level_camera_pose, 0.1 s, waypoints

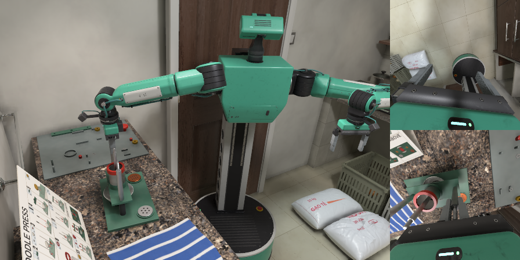R -295 623 980, 0 100 0, -35 0 94, 16. L 641 626 1045, 0 100 0, -100 0 -7, 110. Base. Camera 814, 2 47 88, 100 -3 0
R426656495500600500465500594016 L660656511500600500400500493110 B500500500

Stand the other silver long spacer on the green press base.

R426656495500600500466500594034
